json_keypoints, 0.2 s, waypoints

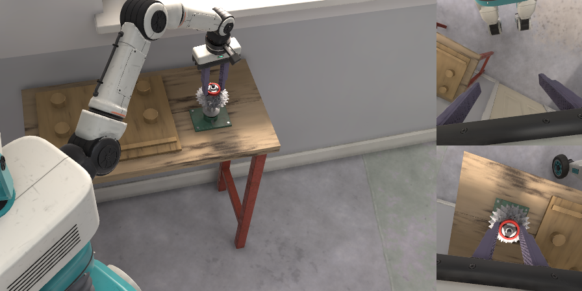R 96 -749 148, 0 0 -100, 48 88 0, 43. L 371 -37 394, 0 0 -100, 0 100 0, 128. Camera -546 210 1403, 32 -51 -80, -79 -61 7
{"right": {"points": [96.0, -748.4, 267.8, 81.0, -776.2, 147.9, 111.0, -721.2, 147.8]}, "left": {"points": [370.5, -36.9, 514.4, 370.6, 37.1, 394.4, 370.7, -110.9, 394.4]}}

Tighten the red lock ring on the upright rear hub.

{"right": {"points": [96.1, -748.6, 267.8, 77.7, -781.9, 147.9, 114.6, -715.7, 147.8]}, "left": {"points": [370.7, -37.2, 514.4, 370.7, 36.8, 394.4, 370.8, -111.2, 394.4]}}
